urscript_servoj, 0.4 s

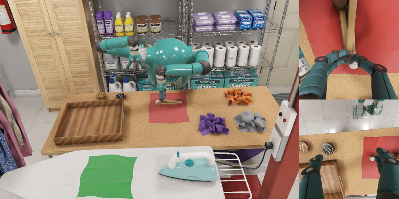R joints 155 91 -84 120 128 -104 -24, 370 -237 193, 0 0 -100, 0 100 0, 126, tips 0 -75 146, 12 74 147, -12 74 147. L joints 128 31 -72 82 -77 98 71, 480 -60 44, -8 2 -100, 98 -16 -8, 17, tips 0 18 145, 12 -13 146, -12 -18 146. Torso joints 334. Base. Camera 1967 -32 1102, -81 -6 -58, -4 100 -5
servoj([2.7005, 1.5877, -1.4707, 2.1031, 2.2318, -1.8161, -0.4166]) # right
rq_move(0) # right
set_thumb([0.000, -0.075, 0.146]) # right
set_index([0.012, 0.074, 0.147]) # right
set_middle([-0.012, 0.074, 0.147]) # right
servoj([2.2302, 0.5391, -1.2530, 1.4249, -1.3502, 1.7191, 1.2405]) # left
rq_move(222) # left
set_thumb([0.000, 0.018, 0.145]) # left
set_index([0.012, -0.013, 0.146]) # left
set_middle([-0.012, -0.018, 0.146]) # left
set_torso([0.334])
set_base([0.000, 0.000, 0.0000])

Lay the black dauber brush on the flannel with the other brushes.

servoj([2.2224, 0.5416, -1.2567, 1.4327, -1.3554, 1.7112, 1.2503]) # left
rq_move(252) # left
set_thumb([0.000, 0.009, 0.142]) # left
set_index([0.012, -0.006, 0.144]) # left
set_middle([-0.012, -0.010, 0.143]) # left
set_base([0.000, 0.000, 0.0001])
